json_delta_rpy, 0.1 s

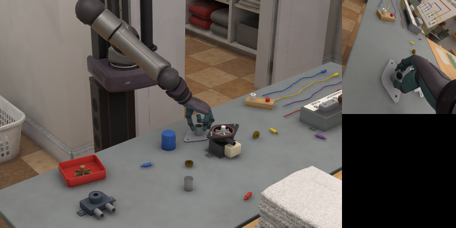R 473 107 35, 0 1 -100, 28 96 1, 25, tips 15 27 124, 24 66 125, 6 67 125, -10 40 61, -20 39 55. Base. Camera 2046 -820 1014, -79 41 -45, 46 89 0

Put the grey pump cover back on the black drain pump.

{"arm": {"grip": 0.12, "thumb": {"thumb_x": -0.1, "thumb_y": -2.3, "thumb_z": 1.0}, "index": {"index_x": -0.1, "index_y": 1.2, "index_z": 0.4}, "middle": {"middle_x": -0.2, "middle_y": 1.1, "middle_z": 0.6}, "ring": {"ring_x": 0.1, "ring_y": 0.4, "ring_z": -1.1}}}
